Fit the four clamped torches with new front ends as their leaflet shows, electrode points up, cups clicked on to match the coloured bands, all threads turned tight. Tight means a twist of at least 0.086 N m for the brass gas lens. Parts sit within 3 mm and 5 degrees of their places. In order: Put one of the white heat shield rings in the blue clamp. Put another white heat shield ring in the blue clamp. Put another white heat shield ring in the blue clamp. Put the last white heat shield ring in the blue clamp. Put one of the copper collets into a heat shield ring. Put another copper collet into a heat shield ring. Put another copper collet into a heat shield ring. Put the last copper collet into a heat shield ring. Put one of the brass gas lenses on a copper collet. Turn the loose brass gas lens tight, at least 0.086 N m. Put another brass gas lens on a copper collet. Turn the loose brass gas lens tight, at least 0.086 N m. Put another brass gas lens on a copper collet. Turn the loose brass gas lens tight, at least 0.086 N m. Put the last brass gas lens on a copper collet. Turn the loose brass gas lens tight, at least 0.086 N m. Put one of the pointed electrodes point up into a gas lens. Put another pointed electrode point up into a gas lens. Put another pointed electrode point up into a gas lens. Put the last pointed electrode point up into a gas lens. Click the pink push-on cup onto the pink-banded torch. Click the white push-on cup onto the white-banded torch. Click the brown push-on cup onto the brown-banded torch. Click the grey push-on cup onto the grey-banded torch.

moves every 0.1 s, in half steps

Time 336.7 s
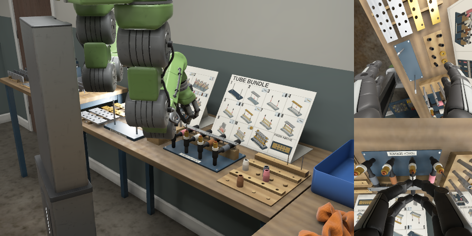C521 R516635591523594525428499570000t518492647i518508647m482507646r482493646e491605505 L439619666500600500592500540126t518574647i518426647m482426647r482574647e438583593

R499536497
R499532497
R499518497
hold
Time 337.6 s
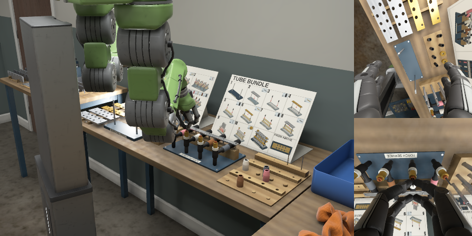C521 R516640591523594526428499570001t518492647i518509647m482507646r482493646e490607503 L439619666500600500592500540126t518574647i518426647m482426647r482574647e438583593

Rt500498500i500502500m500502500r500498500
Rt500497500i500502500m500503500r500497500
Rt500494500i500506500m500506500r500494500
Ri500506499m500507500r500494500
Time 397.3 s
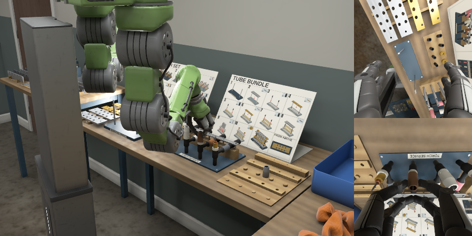C521 R529643578525594524429502570016t519484645i518517646m482506642r482496642e493611493 L439619666500600500592500540126t518574647i518426647m482426647r482574647e438584593

Rt500499500i500501500m500501500r500499500
Rt500499499i500501499m500501499r500499499
R499496497t500499499i500502499m500501499r500499499
R499478497t500495500i500505500m500507501r500493501
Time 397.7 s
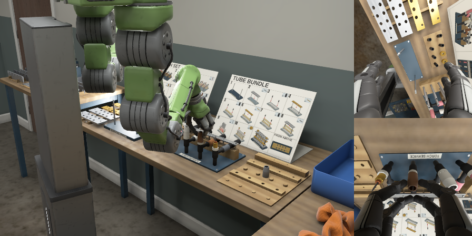C521 R529643578525594523429502570022t519481645i518519646m482508642r482493642e493611494 L439619666500600500592500540126t518574647i518426647m482426647r482574647e438584593

R499456497t500493501i500506500m500512503r500487503
R502440497t500495501i500504500m500513503r500486503
R510434492t500499501i500502500m500510503r500489503
R534442478
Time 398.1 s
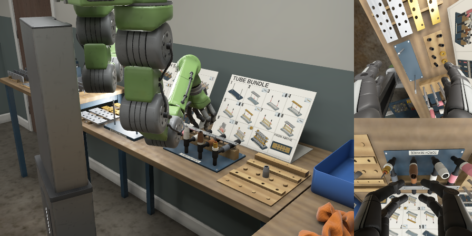C521 R530632578525594524429502570033t519475646i518524646m482521646r482480646e494607496 L439619666500600500592500540126t518574647i518426647m482426647r482574647e438584593

R563458461m500503501r500496501
R588482445t500499500m500502500e526488480 Le499502502
R602498437t500499500
R609510434500500500500m500501500
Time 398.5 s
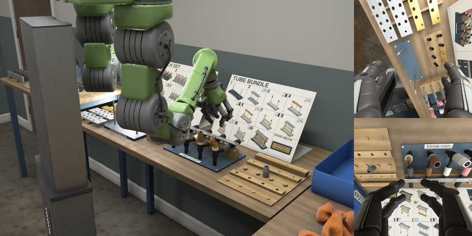C521 R546627568525594524429501570033t519476647i518524646m482524646r482476646e499605493 L439619666500600500592500540126t518574647i518426647m482426647r482574647e438584593

R609510434
R608510436502500501500
R605512437
R600522438
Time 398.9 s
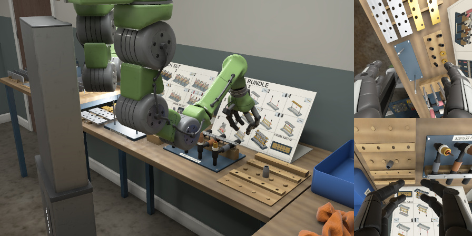C521 R568630555524594525428500570033t519475647i518524646m482524646r482476647e506605489 L439619666500600500592500540126t518574647i518426647m482426647r482574647e438584593

R592532443
R574546453
R556558464
R538568476
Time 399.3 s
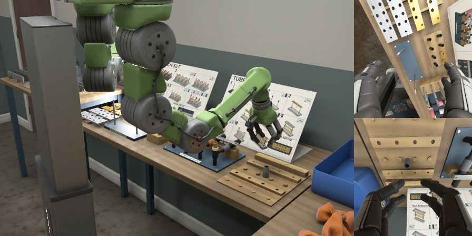C521 R585639546523594524428500570033t519475647i518524646m482524646r482476647e512607487 L439619666500600500592500540126t518574647i518426647m482426647r482574647e438584593

R521568484
R508560491
R500546496
R499528497
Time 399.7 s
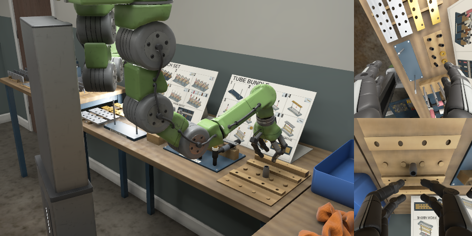C521 R588651544524594524428500570033t519475647i518524646m482524646r482476647e511610485 L439619666500600500592500540126t518574647i518426647m482426647r482574647e438584593

R498514499
hold
hold
R499498497
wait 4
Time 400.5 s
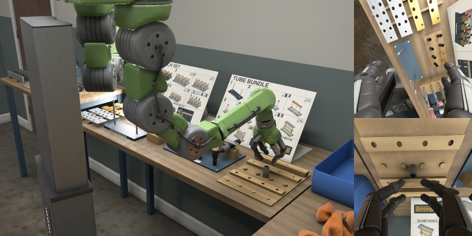C521 R588653544524594524428500570033t519475647i518524646m482524646r482476647e511610485 L439619666500600500592500540126t518574647i518426647m482426647r482574647e438584593

R499514497
R498530499
R498538499
R500534500
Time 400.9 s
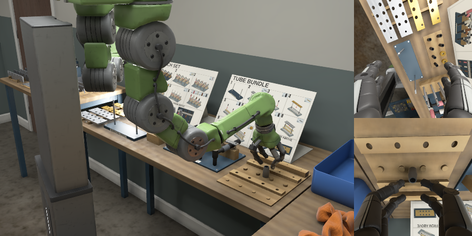C521 R588658544524594524428500570033t519475647i518524646m482524646r482476647e510611485 L439619666500600500592500540126t518574647i518426647m482426647r482574647e438584593

R499528497
R499522497
R499514497
hold
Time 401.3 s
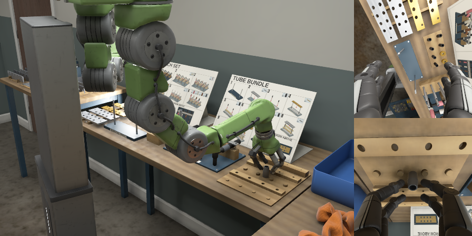C521 R588663544524594524429500570033t519475647i518524646m482524646r482476647e510612485 L439619666500600500592500540126t518574647i518426647m482426647r482574647e438584593

hold
Rt500503500i500498500m500498500r500503500
Rt500508500i500492500m500492500r500508500
Rt500512500i500489500m500489500r500512500
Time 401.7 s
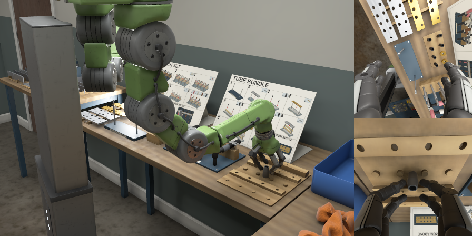C521 R588663545524594524428500570024t519481647i518520646m482520646r482480647e510612485 L439619666500600500592500540126t518574647i518426647m482426647r482574647e438584593

Rt500503500i500498500m500497500r500502500
Rt500503498i500494498m500495498r500505498
Rt500506496i500489495m500492496r500508496
Rt500509497i500487495m500490496r500511496
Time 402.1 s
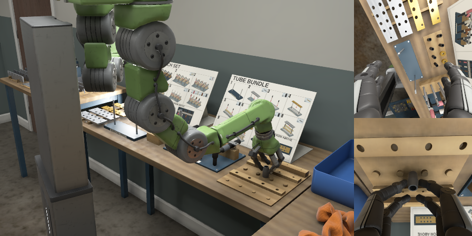C521 R588663544524594524428500570019t519483646i518518646m482512644r482489644e510612485 L439619666500600500592500540126t518574647i518426647m482426647r482574647e438584593

R499498497t500508497
Rt500509497i500488496m500495499r500505498
Rt500509497i500487496
hold
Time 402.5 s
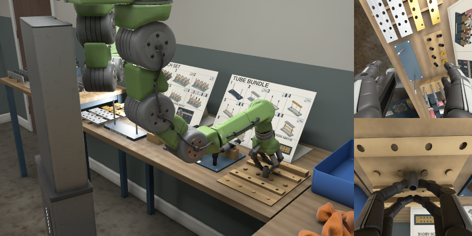C521 R588663544524594524428500570019t519483646i518518646m482507643r482494643e510612485 L439619666500600500592500540126t518574647i518426647m482426647r482574647e438584593

R499496497
R499478497
R499460497
R499446497
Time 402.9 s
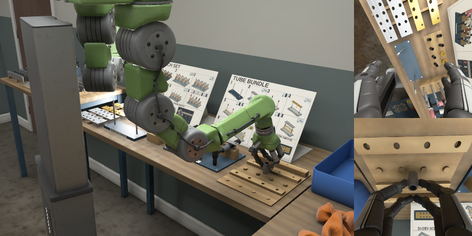C521 R588658544524594524428500570019t519483646i518517646m482507643r482494643e510612485 L439619666500600500592500540126t518574647i518426647m482426647r482574647e438584593

R499442497
R498440499
R496440500
R490434501
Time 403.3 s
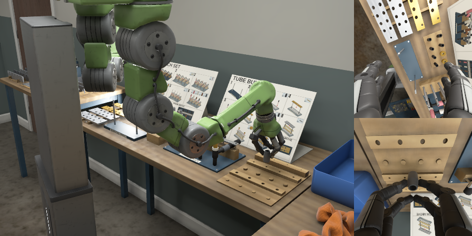C521 R587646545525594524429500570019t519483646i518517646m482507643r482493643e512609486 L439619666500600500592500540126t518574647i518426647m482426647r482574647e438584593

R484432504
R470428512
R452432518
R431442526
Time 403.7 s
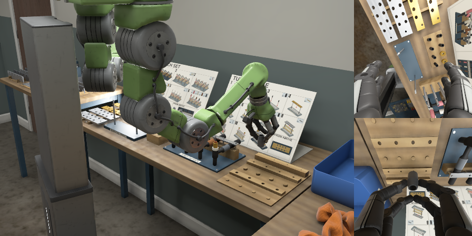C521 R580632548525594524429501570019t519483646i518517646m482507643r482493643e511606488 L439619666500600500592500540126t518574647i518426647m482426647r482574647e438584593

R413454537
R396470545
R385484548
R381494548
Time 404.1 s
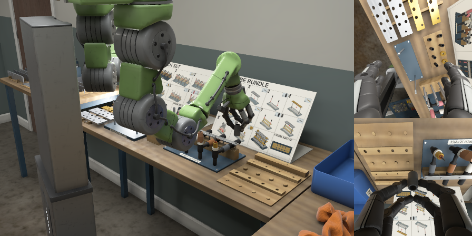C521 R558626557525594524429501570019t519483646i518517646m482507643r482493643e503606489 L439620666500600500592500540126t518574647i518426647m482426647r482574647e438584593

R389496546
R417508534
R449518519501500503500
R477516507
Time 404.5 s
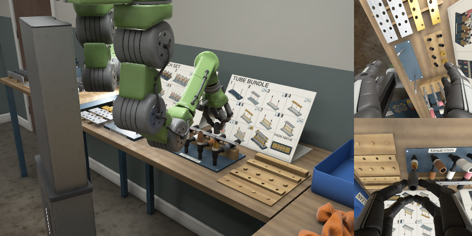C521 R543629564524594524429500570019t519483646i518517646m482507643r482493643e497607489 L439620666500600500592500540126t518574647i518426647m482426647r482574647e438584593

R492508502
hold
hold
R498498496
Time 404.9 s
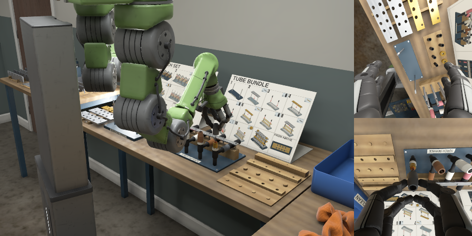C521 R543629564524594524429500570019t519483646i518517646m482507643r482493643e497608489 L439619666500600500592500540126t518574647i518426647m482426647r482574647e438584593

hold
hold
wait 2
R501502498501500498500
R500508500
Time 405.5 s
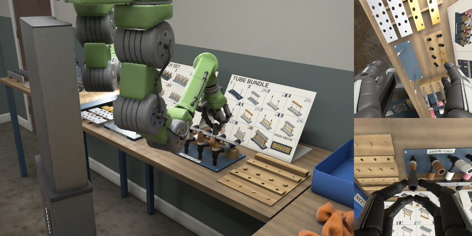C521 R543629564524594524429500570019t519483646i518517646m482507643r482493643e496608489 L439619666500600500592500540126t518574647i518426647m482426647r482574647e438584593

R498512499
R499516497
R499522497
R499528497
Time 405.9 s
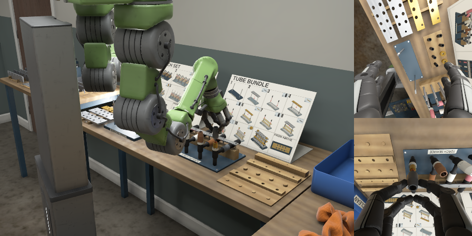C521 R543633565525594525429500570019t519483646i518517646m482507643r482493643e496609488 L439619666500600500592500540126t518574647i518426647m482426647r482574647e438584593

R499532497
R499534497
R499532497
R499528497
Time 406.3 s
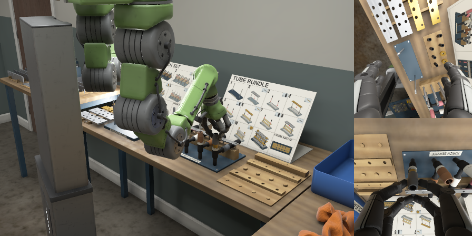C521 R543640565525594525429500570019t519483646i518517646m482507643r482493643e495612486 L439619666500600500592500540126t518574647i518426647m482426647r482574647e438584593

R498518496
hold
hold
R499498497
Rt500513495i500482493m500493497r500507497
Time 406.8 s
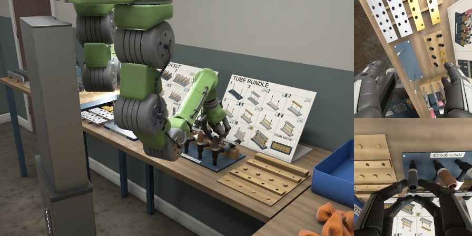C521 R543643565525594525429500570019t519483646i518517646m482507643r482493643e494613485 L439619666500600500592500540126t518574647i518426647m482426647r482574647e438584593

R499500497t500525488i500465481m500477486r500523486
R499504497t500537477i500451464m500463471r500537471
R499508497t500538475i500450461m500462468r500538468
R498512496t500539474i500450460m500462468r500538468
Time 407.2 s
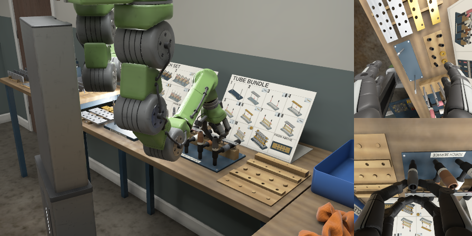C521 R543643565525594525429500570016t519485646i518516646m482505642r482496642e495613485 L439619666500600500592500540126t518574647i518426647m482426647r482574647e438584593

R498518496t500538475
R496522495500500500500i500449460
R496526495
R496530495
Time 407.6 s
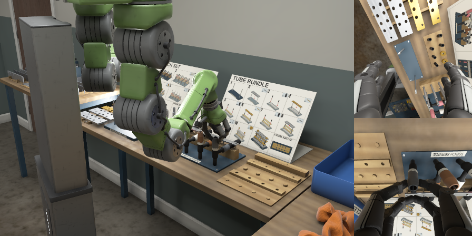C521 R543644565526593526429500570015t518485645i518516645m482505642r482496641e494613485 L439619665500600500592500540126t518574647i518426647m482426647r482574647e438584593

R497532493
R497530493
R497522493
R497510493
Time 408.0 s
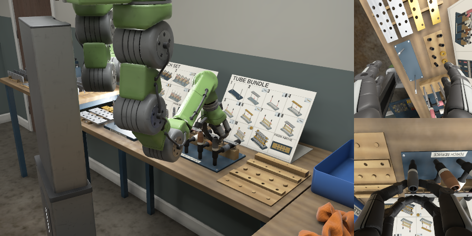C521 R543644565525593525429500570015t518485645i518516645m482505642r482496641e495613485 L439619666500600500592500540126t518574647i518426647m482426647r482574647e438584593

R497500493
R497492493
R494492494
hold
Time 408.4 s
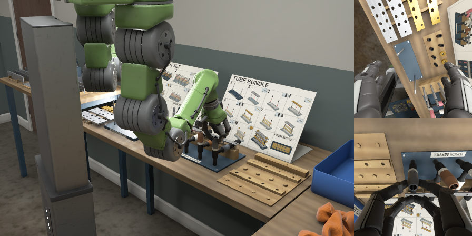C521 R543643565525594525429500570015t518485645i518516645m482505642r482496641e495613485 L439620666500600500592500540126t518574647i518426647m482426647r482574647e438584593

hold
hold
R496496495t500530483i500458474m500469478r500531478
R496498495t500511496i500484494m500488494r500512494
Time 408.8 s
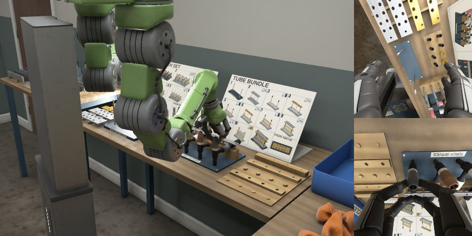C521 R543643565525593525429500570015t518485645i518516646m482505642r482496642e494613485 L439620666500600500592500540126t518574647i518426647m482426647r482574647e438584593

Rt500499500i500500501m500500501r500500501
Rt500499500i500501500m500501500r500499500
R499500495t500499499i500501499m500501499r500499499
R500496496t500499499i500501499m500501499r500499499
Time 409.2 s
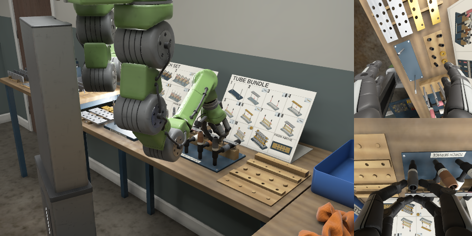C521 R543643565525594525429500570022t518482646i518519646m482508643r482493642e494613485 L439619666500600500592500540126t518574647i518426647m482426647r482574647e438584593

R499478497t500495500i500505500m500507501r500493501
R498454496t500497500i500503500m500508502r500492502
R497434498t500492501i500508500m500514503r500485503
R491428499t500488501i500512500m500518503r500481503
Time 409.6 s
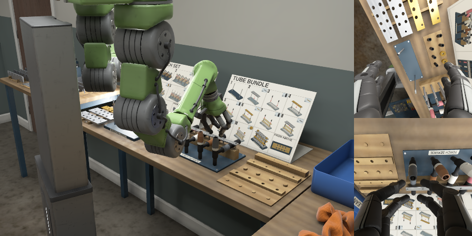C521 R542633565525593525429500570034t518475646i518525646m482518645r482482645e495611487 L439619666500600500592500540126t518574647i518426647m482426647r482574647e438584593

R475420511495500504500t500483500i500516500m500521502r500478502
R454418519489500510500t500482500i500518500m500522501r500478501
R431420531485500517500t500484500i500517500m500520500r500480500
R419428535482500519500t500491500i500510500r500487500
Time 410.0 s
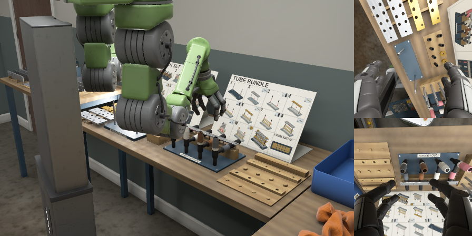C521 R532618569517597518429500570075t518454647i518545647m482543647r482457646e497600496 L439619666500600500592500540126t518574647i518426647m482426647r482574647e438584593

R429444530484500516500i500505500r500493500
R449462519488500512500
R471480506
R487490499
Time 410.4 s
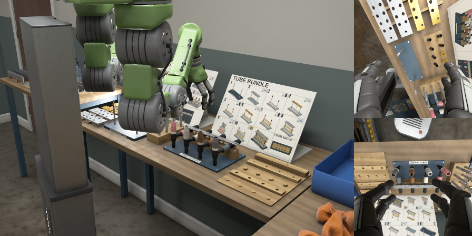C521 R522611573511599510429501570080t518452646i518548646m482548646r482453646e496587502 L439620666500600500592500540126t518574647i518426647m482426647r482574647e438584593

hold
R499498497
hold
hold
hold
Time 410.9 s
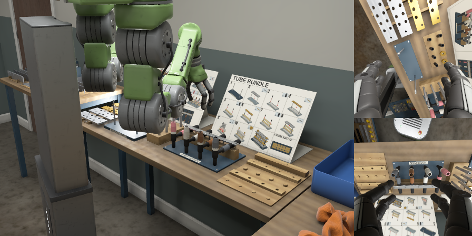C521 R522611573511599511429500570080t518452646i518548646m482548646r482453646e496586502 L439619666500600500592500540126t518574647i518426647m482426647r482574647e438584593

hold
hold
hold
R499498497
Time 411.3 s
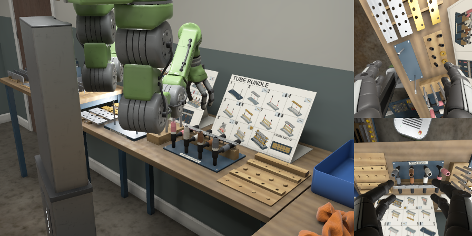C521 R522611573511599511429500570080t518452646i518548646m482548646r482453646e496586502 L439619666500600500592500540126t518574647i518426647m482426647r482574647e438584593

hold
hold
hold
hold
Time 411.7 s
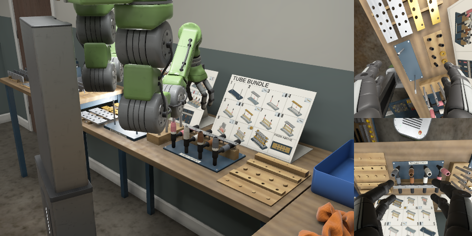C521 R522611573511599511429500570080t518452646i518548646m482548646r482453646e496586502 L439619666500600500592500540126t518574647i518426647m482426647r482574647e438584593

done
